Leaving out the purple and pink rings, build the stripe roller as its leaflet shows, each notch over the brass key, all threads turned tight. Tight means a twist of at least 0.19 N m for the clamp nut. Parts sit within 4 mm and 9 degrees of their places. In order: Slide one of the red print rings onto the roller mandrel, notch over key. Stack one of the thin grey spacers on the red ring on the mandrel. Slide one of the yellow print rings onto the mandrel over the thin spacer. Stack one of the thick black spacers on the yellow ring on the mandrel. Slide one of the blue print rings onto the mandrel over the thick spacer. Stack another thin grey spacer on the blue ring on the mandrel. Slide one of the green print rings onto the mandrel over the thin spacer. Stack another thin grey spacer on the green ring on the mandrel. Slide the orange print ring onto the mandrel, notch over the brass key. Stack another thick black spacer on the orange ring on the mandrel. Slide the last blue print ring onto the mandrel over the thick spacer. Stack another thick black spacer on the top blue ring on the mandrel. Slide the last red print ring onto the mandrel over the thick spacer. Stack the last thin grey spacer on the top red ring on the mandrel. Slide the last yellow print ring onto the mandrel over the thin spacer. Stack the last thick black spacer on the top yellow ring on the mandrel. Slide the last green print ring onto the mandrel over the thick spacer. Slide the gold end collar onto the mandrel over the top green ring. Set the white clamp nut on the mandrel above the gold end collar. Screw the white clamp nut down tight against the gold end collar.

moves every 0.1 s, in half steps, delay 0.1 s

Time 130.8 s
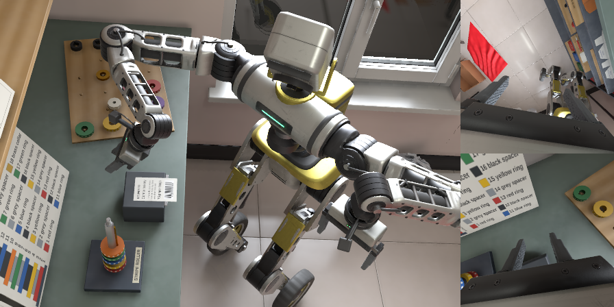C551 R446800478443582510518500598049e446749538 L585761397500600500428500569110e652731405

R462510608502532506500
R462510608503530503500
R462512608503530503500
R462512608503530503500
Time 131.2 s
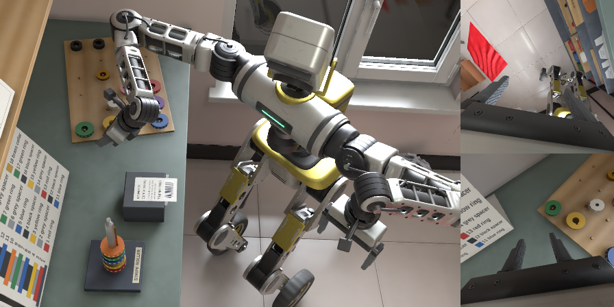C551 R437803501445580524540500592049e451752558 L585761397500600500428500569110e652731405

R464512609502530504500
R463510607502530504500
R462510608503530503500
R462510608503530503500
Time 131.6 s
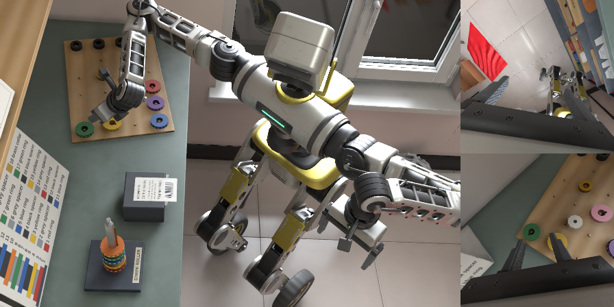C551 R429805525450579536559500581049e461754576 L585761397500600500428500569110e652731405

R463510607504530505500
R463510607503530503500
R463510605503530503500
R463512605503530503500
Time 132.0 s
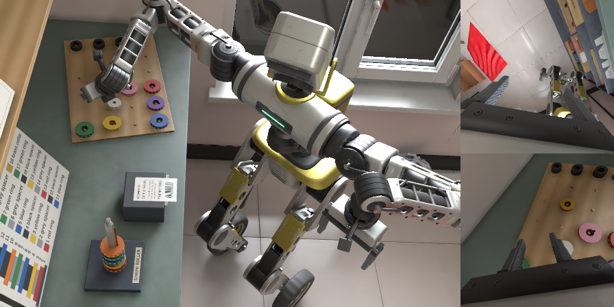C551 R421808548458577549575499566049e471754587 L585761397500600500428500569110e652731405

R463512605503530503500e526504519 Le502500499
R463510605503530503500e522508515
R464510605503530503500
R464512605503530503500
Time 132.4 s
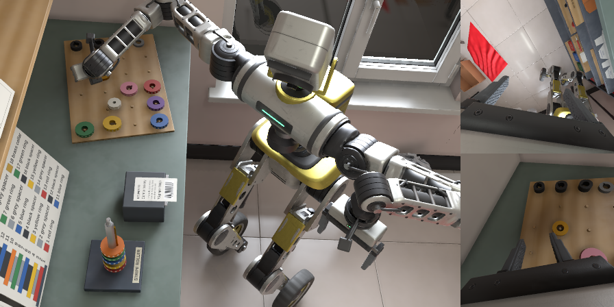C551 R413810570469575559588500547049e476754592 L585761397500600500428500569110e652731405

R464512605504530500500
R462510604504528500500
R463510601505528502500
R466510597503528503500
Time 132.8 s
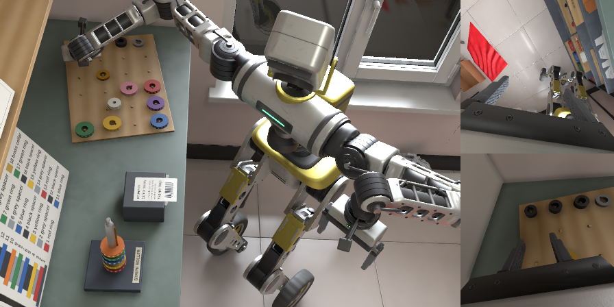C551 R405812593483573566596499526049e476754591 L585761397500600500428500569110e652731405

R468508588503524501500
R474506570503520501500
R480506550503514501500
R486504532503510501500
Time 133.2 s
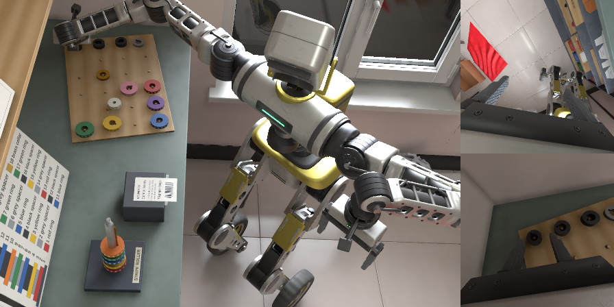C551 R399814612495571570600500508049e470754586 L585761397500600500428500569110e652731405

R490502522
R494502511500504500500
R496502506
hold
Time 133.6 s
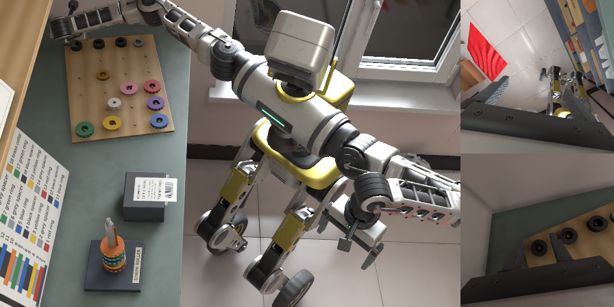C551 R397815618499571571600500502049e466754583 L585761397500600500428500569110e652731405

hold
hold
R499514498
R497530497
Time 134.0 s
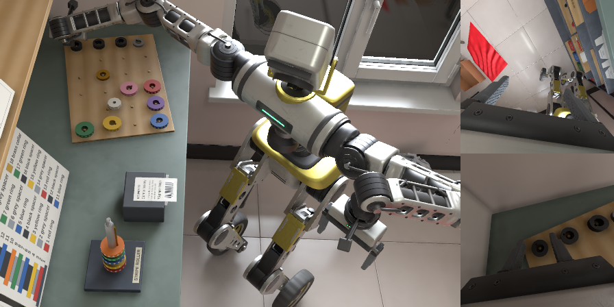C551 R397816618499571571600500502049e466754582 L585761397500600500428500569110e652731405

R497540497
R498538496
R500528500
R500518500
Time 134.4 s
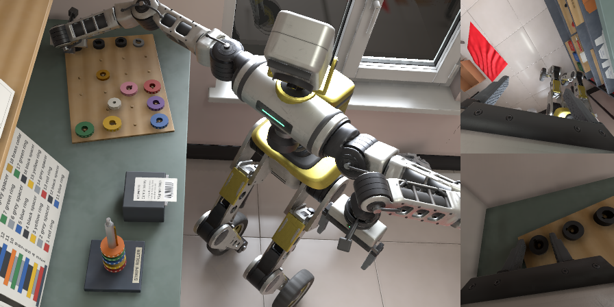C551 R396824617499571571600500502049e463755579 L585761397500600500428500569110e652731405

R500508500
hold
hold
R500500500500500500460
R500500500500500500460
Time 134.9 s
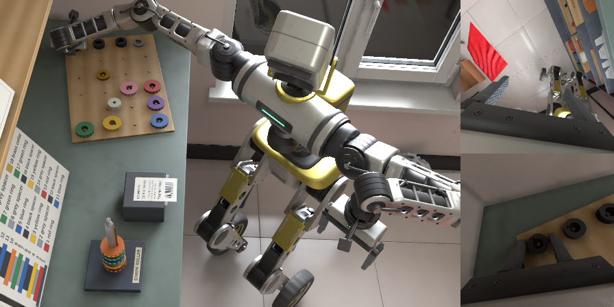C551 R396825617499571571600500502049e462756578 L585761397500600500428500569110e652731405

R500500500500500500460
R500500500500500500490
R500500500500500500490
R500500500500500500490
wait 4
R501476497500498500500
R502452490500494500500
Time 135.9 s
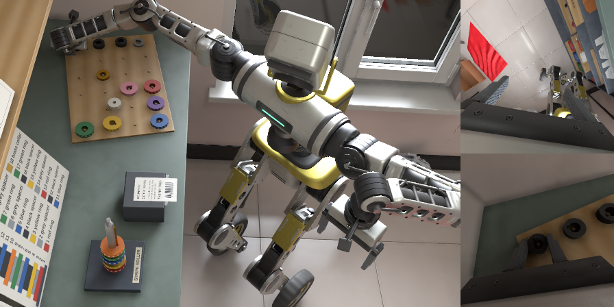C551 R396823617498571571600500503039e463755579 L585761397500600500428500569110e652731405

R506444473500484500500
R510450458500476500500e546496546
R508468468500482500500e533500531
Re513502510
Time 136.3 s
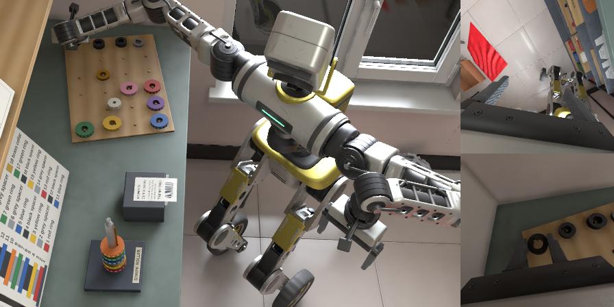C551 R398813611489571570599500515039e471754588 L585761397500600500428500569110e652731405

R500500500
hold
R500498496500496500500
R506490473500484500500
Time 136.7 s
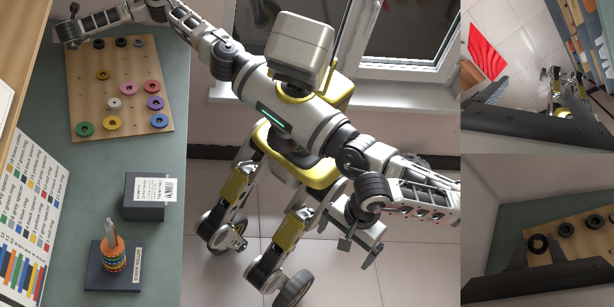C551 R398813611489571570599500516039e472754588 L585761397500600500428500569110e652731405

R513480449500470500500
R518476436500462500500e544502531
R518480436500460500500e542506528
R515482435500460500500
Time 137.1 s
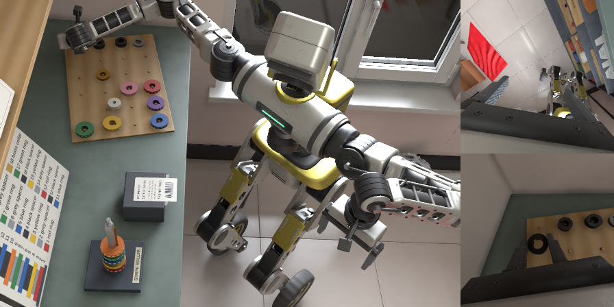C551 R401809600473571566593500538039e478754593 L585761397500600500428500569110e652731405

R517484434500462500500
R517484434500462500500
R515484435500460500500
R516484436499460498500
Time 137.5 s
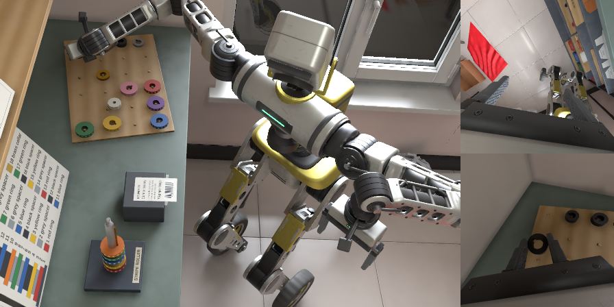C551 R405805584453570554576500565039e486753598 L585761397500600500428500569110e652731405

R517484434499462498500
R517484434500462500500e524506509
R517484434500460500500
R517482434500460500500
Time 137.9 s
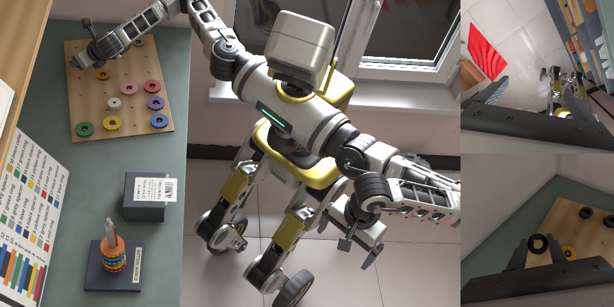C551 R408801572442570540557500582039e490753600 L585761397500600500428500569110e652731405

R517484434500462500500
R517484434500462500500
R517484434499460498500
R519482433499460498500
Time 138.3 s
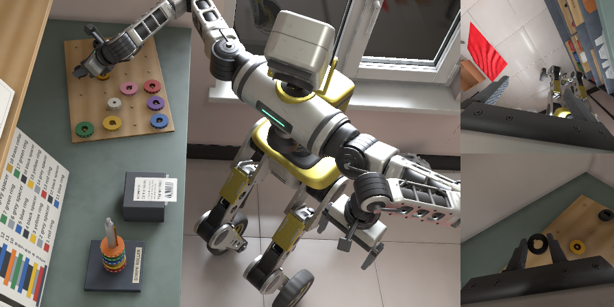C551 R412798557433570522531499595039e494753601 L585761397500600500428500569110e652731405

R519482433498460501500
R517484434498462501500e504504500
R517484434500462500500e501506502
R518482431500460500500e497504499
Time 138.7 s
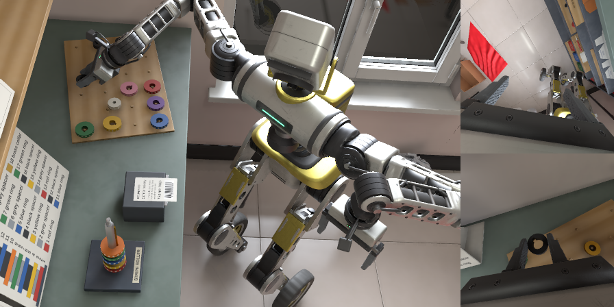C551 R416794543429571502503500600039e495753602 L585761397500600500428500569110e652731405

R518482431500460500500
R519484433500460500500
R519484433500460500500
R519484433499462498500
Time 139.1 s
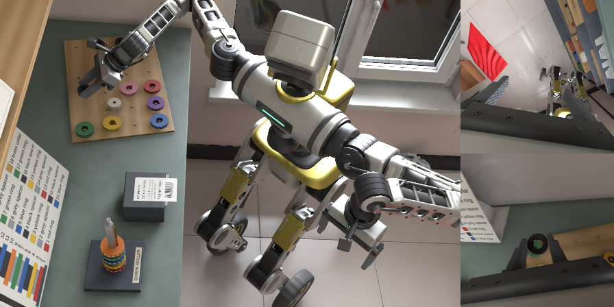C551 R420790527432571479470499595039e494753601 L585761397500600500428500569110e652731405

R519482433499462498500
R522484434500460500500
R522484434498460501500
R519482433498460501500
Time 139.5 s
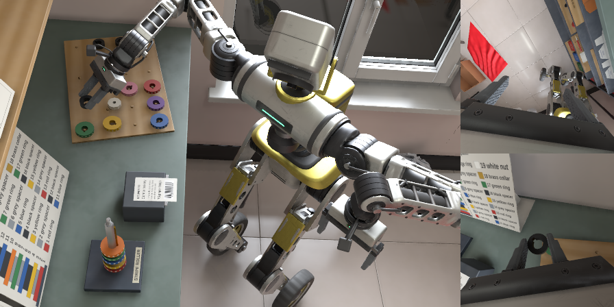C551 R424787515440571463447499585039e490752600 L585761397500600500428500569110e652731405

R519482433500460500500e464506483
R520484435500462500500
R520484435500462500500
R520482435500462500500
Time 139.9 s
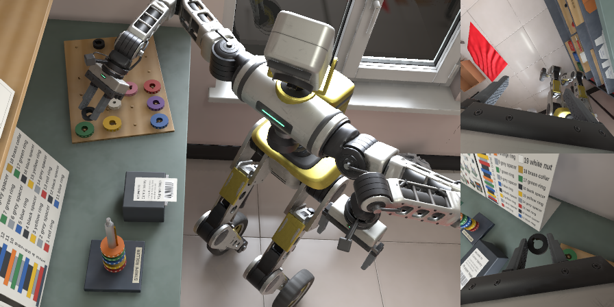C551 R428783500453571447425500566039e483753596 L585761397500600500428500569110e652731405

R522482434500460500500
R522482434500460500500
R522482434500460500500
R522484434500462500500
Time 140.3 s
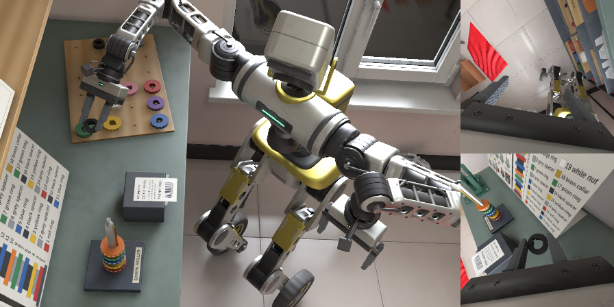C551 R433780486471571436409500541039e474752590 L585761397500600500428500569110e652731405

R520484435500462500500
R520484435499460498500
R521482437499460498500
R523482436498462501500
